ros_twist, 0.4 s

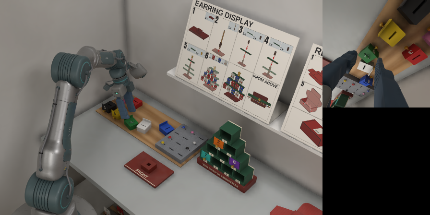R 582 199 71, 9 -26 -96, 93 37 -1, 49. Base. Camera -416 -935 1277, 57 54 -62, 69 -72 0

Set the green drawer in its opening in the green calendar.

twist: {linear: {x: 0.015, y: -0.006, z: -0.008}, angular: {x: -0.33, y: -0.05, z: -1.01}}
gripper: {position: 0.049}
cmd_vel: {linear: {x: 0.000, y: 0.000}, angular: {z: 0.000}}
